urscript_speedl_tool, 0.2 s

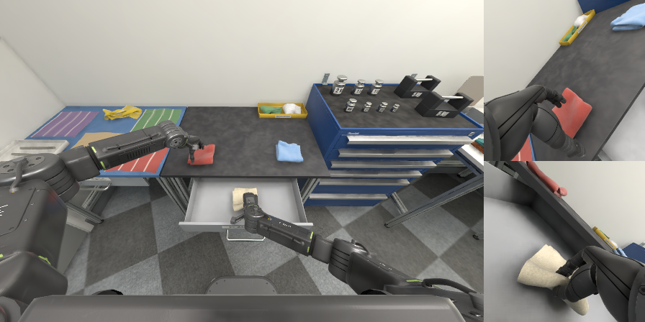R 23 728 344, -2 97 25, -7 -25 97, 15, tips 12 23 106, 22 48 107, 6 52 106, -9 34 49, -19 35 44. L -197 525 481, -1 100 -5, -25 -5 -97, 74, tips 13 4 104, 20 -83 106, 5 -83 106, -8 -34 55, -18 -33 50. Base. Head 0 50. Camera 1448, 0 77 64, 100 0 0

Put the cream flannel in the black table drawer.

speedl(in_tool([0.004, -0.006, -0.002, 0.08, 0.00, 0.00]), a=5) # right
rq_move(61) # right
set_thumb([0.000, -0.052, -0.006]) # right
set_index([-0.008, 0.051, -0.016]) # right
set_middle([-0.009, 0.044, -0.005]) # right
set_ring([0.000, -0.002, 0.007]) # right
set_little([-0.001, -0.002, 0.002]) # right
speedl(in_tool([0.000, 0.000, 0.000, 0.00, 0.00, 0.00]), a=5) # left
rq_move(17) # left
set_thumb([0.000, 0.000, 0.000]) # left
set_index([0.000, 0.000, 0.000]) # left
set_middle([0.000, 0.000, 0.000]) # left
set_ring([0.000, 0.000, 0.000]) # left
set_little([0.000, 0.000, 0.000]) # left
set_base([0.000, 0.000, 0.00])
set_head([0.00, 0.00])
